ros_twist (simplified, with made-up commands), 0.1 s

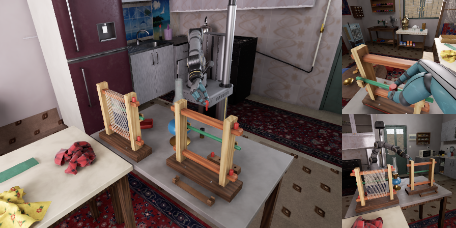R 543 412 1111, -1 71 -70, 100 -4 -5, 5, tips 13 26 104, 13 49 105, 5 38 53. Base. Camera 1285 913 1532, -64 -61 -47, -67 74 -4

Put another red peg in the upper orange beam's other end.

twist: {linear: {x: 0.153, y: -0.191, z: 0.096}, angular: {x: -0.01, y: -0.06, z: 0.04}}
gripper: {position: 0.000}
thumb: {thumb_x: 0.000, thumb_y: 0.000, thumb_z: 0.000}
index: {index_x: 0.000, index_y: 0.000, index_z: 0.000}
middle: {middle_x: 0.000, middle_y: 0.000, middle_z: 0.000}
cmd_vel: {linear: {x: 0.000, y: 0.000}, angular: {z: 0.00}}
